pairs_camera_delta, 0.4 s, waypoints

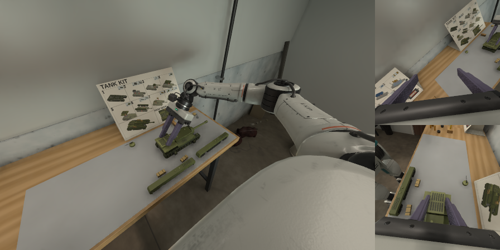R -103 66 583, -47 84 25, -62 -52 58, 49. L -471 76 156, -23 2 97, 96 14 22, 128. Base. Camera 512, 0 -75 -67

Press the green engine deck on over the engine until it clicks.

R: position x=+1 y=+5 z=+6 rotation rx=+0.0 ry=+0.4 rz=+0.3 grip=-3 | base forward=+0 left=+0 turn_left=+0.0
